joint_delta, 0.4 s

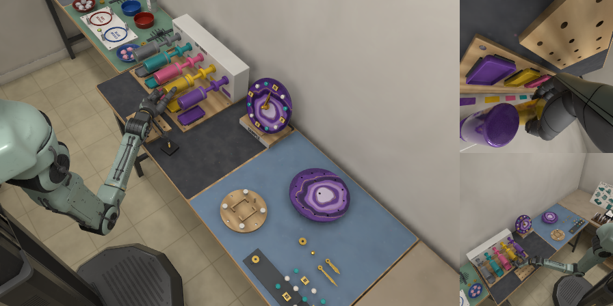R joints -36 2 103 5 -30 -141, 620 358 115, 95 23 22, -1 71 -70, 46, tips 20 24 149, 32 90 150, 7 89 150, -13 52 68. Torso joints 604. Base. Camera 131 -614 1210, 36 44 -82, 78 -63 1

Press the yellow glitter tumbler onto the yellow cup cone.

R525539453550502451485t505550480i496472493m500475491r500500500 B499500501
